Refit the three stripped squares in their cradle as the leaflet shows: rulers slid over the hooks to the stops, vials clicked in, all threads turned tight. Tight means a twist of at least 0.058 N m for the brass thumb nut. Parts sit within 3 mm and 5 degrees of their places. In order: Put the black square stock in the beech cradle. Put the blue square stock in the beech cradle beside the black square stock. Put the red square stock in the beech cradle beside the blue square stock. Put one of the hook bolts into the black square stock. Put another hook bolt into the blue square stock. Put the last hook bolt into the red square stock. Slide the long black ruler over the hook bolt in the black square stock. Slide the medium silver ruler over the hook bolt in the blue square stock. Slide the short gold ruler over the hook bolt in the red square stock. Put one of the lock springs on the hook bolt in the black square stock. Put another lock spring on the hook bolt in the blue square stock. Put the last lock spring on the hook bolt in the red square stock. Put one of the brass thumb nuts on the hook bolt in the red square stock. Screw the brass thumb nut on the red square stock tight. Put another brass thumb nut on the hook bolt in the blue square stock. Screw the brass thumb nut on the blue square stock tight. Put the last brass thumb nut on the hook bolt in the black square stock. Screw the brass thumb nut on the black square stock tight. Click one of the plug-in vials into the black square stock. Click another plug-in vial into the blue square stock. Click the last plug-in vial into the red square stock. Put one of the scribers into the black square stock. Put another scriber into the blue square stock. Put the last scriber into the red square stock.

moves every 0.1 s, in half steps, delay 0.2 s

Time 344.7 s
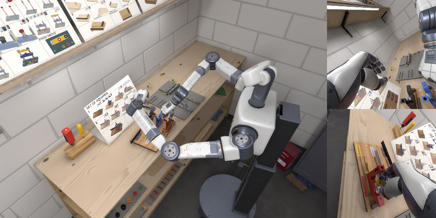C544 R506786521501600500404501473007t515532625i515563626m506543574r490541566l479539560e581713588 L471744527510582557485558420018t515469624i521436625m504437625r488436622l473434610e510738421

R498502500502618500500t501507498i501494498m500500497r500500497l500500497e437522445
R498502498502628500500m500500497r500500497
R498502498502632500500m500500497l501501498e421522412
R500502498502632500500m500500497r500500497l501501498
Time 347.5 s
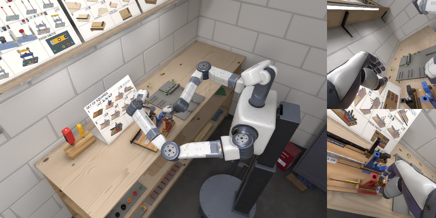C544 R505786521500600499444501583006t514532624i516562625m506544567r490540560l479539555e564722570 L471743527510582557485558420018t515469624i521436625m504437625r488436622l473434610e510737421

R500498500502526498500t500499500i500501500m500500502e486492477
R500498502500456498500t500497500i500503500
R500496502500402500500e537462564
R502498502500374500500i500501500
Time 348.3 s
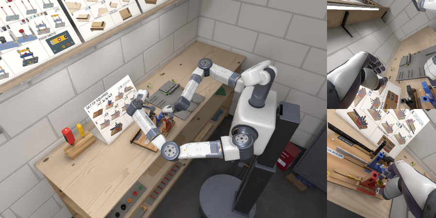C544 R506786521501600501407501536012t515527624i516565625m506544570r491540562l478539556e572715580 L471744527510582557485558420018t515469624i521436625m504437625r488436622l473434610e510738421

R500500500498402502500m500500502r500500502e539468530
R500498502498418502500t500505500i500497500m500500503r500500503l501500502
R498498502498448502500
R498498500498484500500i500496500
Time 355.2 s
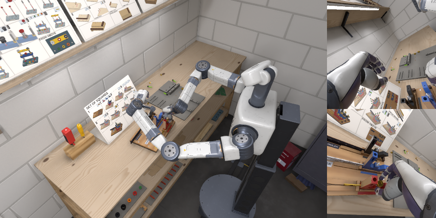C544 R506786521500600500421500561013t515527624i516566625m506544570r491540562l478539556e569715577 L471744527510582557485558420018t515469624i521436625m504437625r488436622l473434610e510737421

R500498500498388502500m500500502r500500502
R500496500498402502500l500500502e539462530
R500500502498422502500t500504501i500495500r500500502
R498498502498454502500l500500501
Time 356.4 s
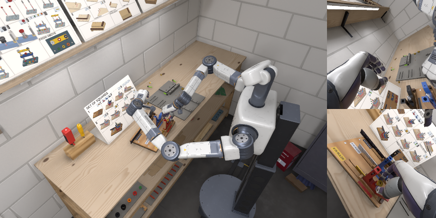C544 R506786521501600499405501533006t515531624i515561625m506544571r491540563l479539557e572720580 L471744527510582557485558420018t515469624i521436625m504437625r488436622l473434610e510737421

R500498500502630500500t501505499i500496499e432506406
R500498498502602498500t500503499i500498499m500500501e451498426
R500498498502556498500t500499500i501500500r501499501l500499501 Le498496500
R500498500502490500500t500497500i500502500
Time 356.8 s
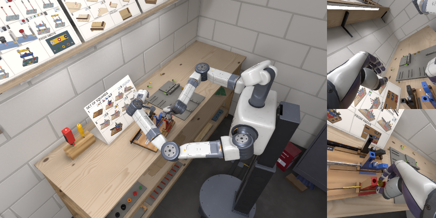C544 R506787521500600499462501593007t515531624i515561625m506544567r490541560l479540554e560721564 L471744527510582557485558420018t515469624i521436625m504437625r488436622l473434610e510738421

R500498500500426500500t501495500i500504500
R502502502500386500500e551470577
R502500502500370500500t500498500m500500502r499500502l500500502
R502500502500368500500i499502500e573472585
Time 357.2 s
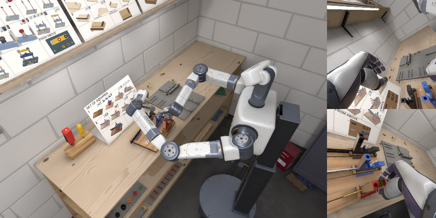C544 R505786521500600500448500585012t515527624i516565625m506544569r491540561l479539555e563717569 L471744527510582557485558420018t515469624i521436625m504437625r488436622l473434610e510737420

R500500500500370500500m500500502r500500502
R500498500500380502500m500500502r500500502l500500502e566480561
R498496500498392502500m500500502r500500502
R502500500498406500500t500501500i500499500m500500503r500501502l500500502e530460522
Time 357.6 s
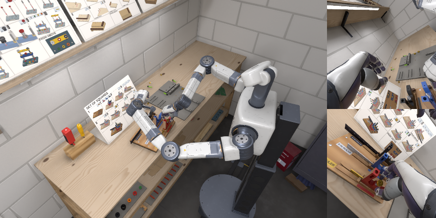C544 R505787521501600501401501516014t515526624i515567625m507544571r490540563l479539557e577713584 L471744527510582557485558420018t515469624i521436625m504437625r488436622l473434610e510738420

R500500500498432502500t500505500i500495500
R496496501498464502500
R498500500498510500500t500504500i500496500e503520505
R500500500498556500500t501503499i501496499m500500499e496558501
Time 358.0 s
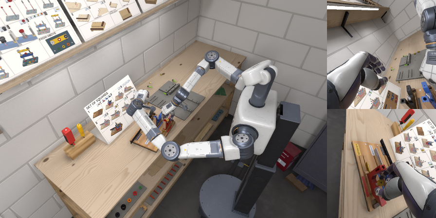C544 R506786521500600501408500461010t515529624i515565626m507544574r491540566l478539559e581707587 L471744527510582557485558420018t515469624i521436625m504437625r488436622l473434610e510737420

R502500500500588500500t501507498i501493498m500500497r499500497l501500497
R500500502500610502500
R498498500502622502500m500500497r500500497
R496498497502630500500m500500497r500500497l500500498e425528425
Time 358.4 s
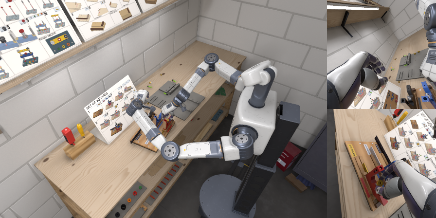C544 R506787521501600500400501498006t515531624i516562625m507544572r490540564l479539558e578717585 L471744527510582557485558420018t515469624i521436625m504437625r488436622l473434610e510737421

R498498498502630500500m500500497l500500498e421510412
R498500498502630500500m500500497r500500497l500501498
R500500498502626498500t501504499i501495499e436500408
R500498498502590498500t500502500i500498500m500500501r500501500l501500500
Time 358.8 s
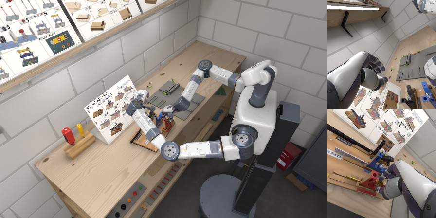C544 R506787521500600499433501574006t515531624i515562625m507544569r490540561l479540555e564721570 L471744527510582557485558420018t515469624i521436625m504437625r488436622l473434610e510737421

R500498498502538498500t500499500i500501500r500500502l500499501
R500498500502466500500t500497500i500503500e507478516
R500500502500410500500t501497500
R502498502500378500500e556462582
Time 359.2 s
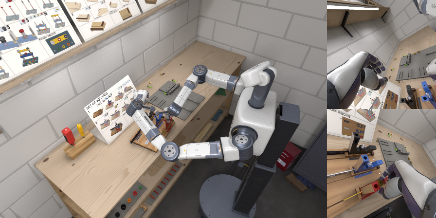C544 R505787521500600500474500597008t514531624i515563626m507544569r490540561l478540555e559720563 L471744527510582557485558420018t515469624i521436625m504437625r488436622l473434610e510737421

R502502500500370500500t500498500i499502500m500500502r500500502l501500502
R500500500500368500500m500499503l500500503e577474588
R500502500500370500500i500502500m499499503r500500502
R500498502498384502500m499500502r500500502l500500502e562478557
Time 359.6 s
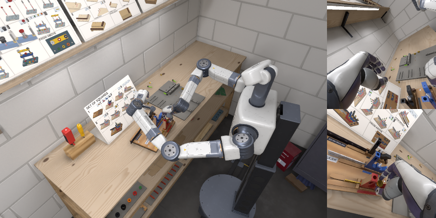C544 R505787521500600500413500550012t515528624i515566625m507544570r490540563l479539556e571714578 L471744527510582557485558420018t515469624i521436625m504437625r488436622l473434610e510737420

R500496500498398502500i500501500m500500502r500500502e546464537
R502498500498412502500t500504501i500495500r500500502l501500501
R500500500498440502500m500500501
R496498501498476502500t500504500
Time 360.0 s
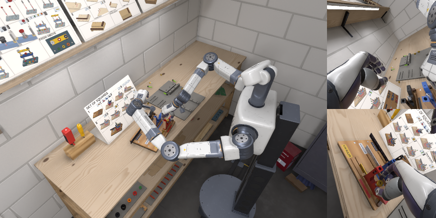C544 R506787521500600501403501477013t515527624i515567625m506543574r490540565l478539559e580708586 L471743527510582557485558420018t515469624i521436625m504437625r488436622l473434610e510737420

R498500502500524500500t500505499i500495499
R500500500500564498500t500502500i500499500
R500500498500590500500t500501500
R498500500500610500500
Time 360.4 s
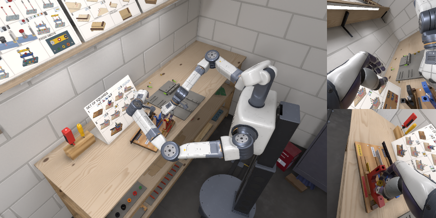C544 R506787521500600500404500470006t515531625i515562626m506543574r490540566l479539559e580709586 L471744527510582557485558420018t515469624i521436625m504437625r488436622l473434610e510737420

R498500500500622500500t500502499e434520439
R498500500502630500500
R498500498502632500500t501502499i500498499e427520415
R500500498502632500500
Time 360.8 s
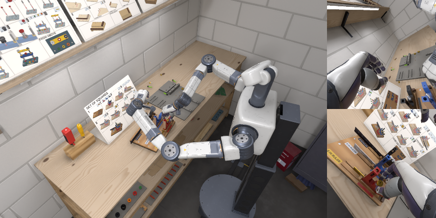C544 R506787521501600499409501542007t514531625i515563626m506543574r490540566l479539559e569714577 L471744527510582557485558420018t515469624i521436625m504437625r488436622l473434610e510737421

R500498498502620498500t501496499i499504499
R502500498502578498500t501496500i499505500e467522447
R502500498502524498500t501496500i499505500
R502500502502454500500i500502500
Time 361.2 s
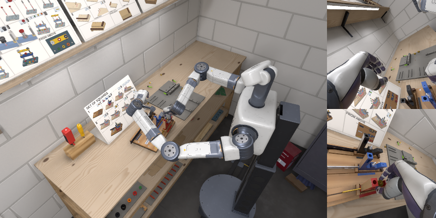C544 R505786521500600499470500595010t515529624i515564625m506544574r490540566l479539559e559720562 L471744527510582557485558420018t515469624i521436625m504437625r488436622l473434610e510737420

R502500502500402500500t500499500e541470565
R502500502500376500500
R502500500500370500500e567468584
R500502500500368500500
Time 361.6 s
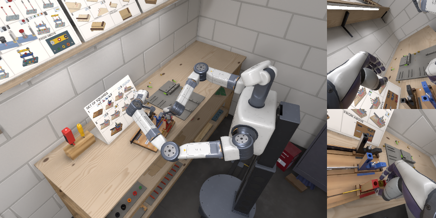C544 R505786521500600500439500579014t515526624i515567625m506544574r490540566l479539559e565715571 L471743527510582557485558420018t515469624i521436625m504437625r488436622l473434610e510736420

R500500500500372500500e572480571
R500496500500386500500
R502498500498400500500e539466530
R500498500498416500500
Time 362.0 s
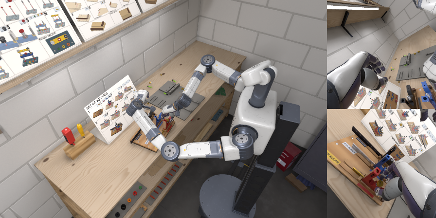C544 R505787521501600501400500506014t515526624i515567625m506544574r490540566l479539559e578711585 L471744527510582557485558420018t515469624i521436625m504437625r488436622l473434610e510737420

R496498499498446502500
Re506488503
hold
R500498502
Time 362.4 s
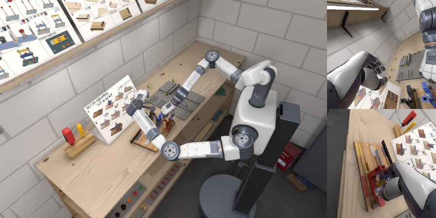C544 R506787521500600501408501460014t515526624i515567625m506544574r490540566l479539559e580707586 L471744527510582557485558420018t515469624i521436625m504437625r488436622l473434610e510737420

hold
hold
Rt500504500i500497500
hold
